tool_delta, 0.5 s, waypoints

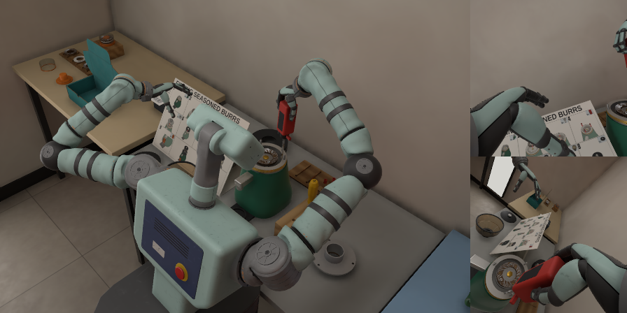R 161 780 1101, 1 100 -2, -48 2 88, 36, tips 13 13 105, 17 62 105, 3 62 105. L -172 836 1227, 62 79 -4, -51 36 -78, 81, tips 13 10 103, 18 -89 104, 3 -89 105. Base. Camera 1193, 1 66 76, 100 -1 0

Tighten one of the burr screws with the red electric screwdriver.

R491563497499499514485t503532490i499479494m500488497 L500500500500500500500t500500500 B500500500
